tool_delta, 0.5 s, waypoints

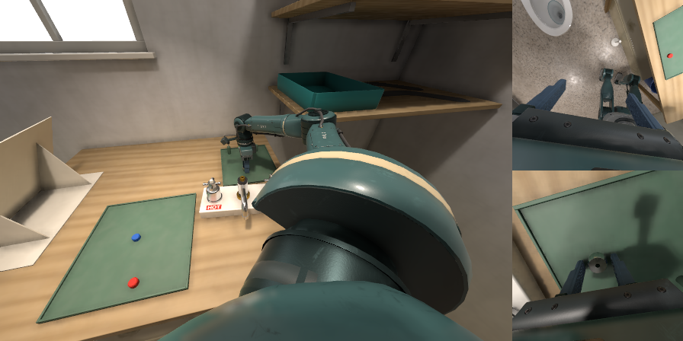R -47 467 628, 0 100 0, -20 0 98, 47. L -380 147 -194, 0 100 0, 49 0 87, 110. Base. Head -61 38. Camera 1310, 0 61 79, 100 0 0

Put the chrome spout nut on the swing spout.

R500500501500500498460 L500500499 B500500500 E503499
